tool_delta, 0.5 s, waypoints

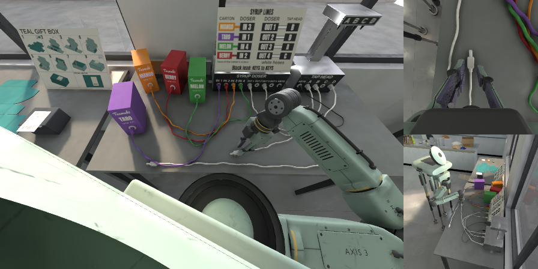R 167 499 258, -21 98 -5, -21 0 98, 25. Base. Head 24 57. Camera 545, 0 84 55, 100 0 0

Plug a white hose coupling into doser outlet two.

R495500522500500500500 B500500500 E501499
